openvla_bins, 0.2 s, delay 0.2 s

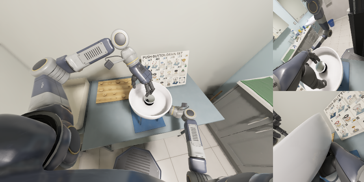R 78 98 586, -97 25 -2, -21 -77 61, 22, tips 15 22 125, 15 71 125, 7 45 63, -10 43 57, -22 41 51. L 23 -5 463, 0 62 79, -82 -45 35, 66, tips 15 -6 125, 24 -87 126, 6 -88 125, -10 -40 66, -21 -39 60. Base. Head 13 52. Camera 658, 0 -62 -79

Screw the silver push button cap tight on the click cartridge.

147 125 130 128 128 128 79 128 128 128 128 128 128 128 128 131 128 128 131 129 128 130 97 120 122 129 92 82 177 128 128 128 128 128 128 128 128 128 128 128 128 128 128 128 128 128 128 128 128
